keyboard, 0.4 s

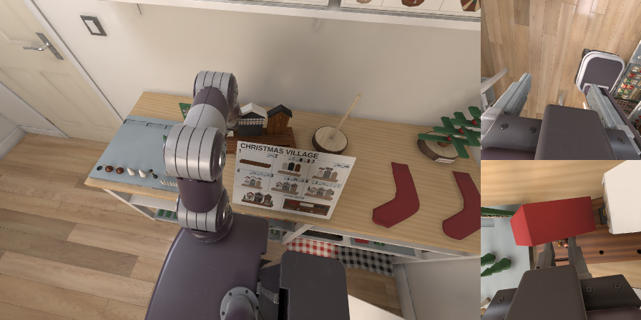R -79 709 597, -22 90 38, 97 24 0, 25. L -433 622 -452, 0 100 0, 17 0 98, 94. Base. Head -80 59. Camera 831, 0 86 52, 100 0 0

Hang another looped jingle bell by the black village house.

R> a14 r36 s21 k1
